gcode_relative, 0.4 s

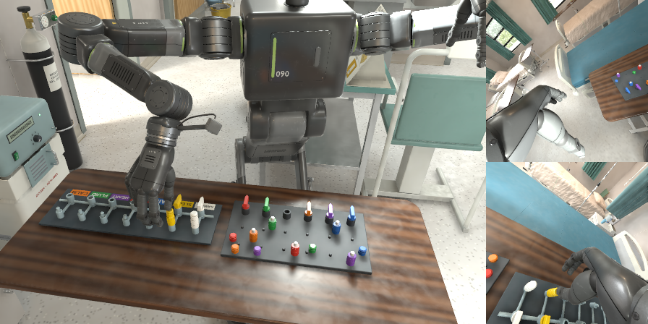R 466 -348 952, -1 1 -100, 90 -44 -1, 32, tips 15 24 125, 23 70 125, 6 70 125, -10 40 66, -21 39 60. L 353 268 1226, 0 0 -100, -100 0 0, 96, tips 15 12 123, 21 -106 124, 4 -106 125, -13 -107 122, -28 -104 102. Base. Camera 1052 -239 1476, -82 8 -57, 9 100 0

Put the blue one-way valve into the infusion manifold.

T1 G91 G1 X2.0 Y56.4 Z11.0 A-0.2 B0.2 C-0.9 S31.6
T2 G91 G1 X-0.5 Y-0.5 Z0.2
